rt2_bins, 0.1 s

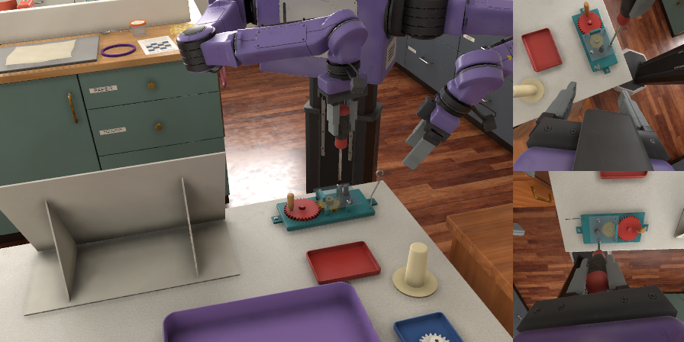R 339 132 200, 0 1 -100, 73 -69 0, 30. L 344 290 170, 6 -49 -87, -99 -13 0, 80. Base. Camera 1338 429 730, -76 -39 -52, -43 90 -6

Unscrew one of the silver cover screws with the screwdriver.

0 128 128 128 128 129 107 200 128 128 128 128 128 128 39 128 128 128
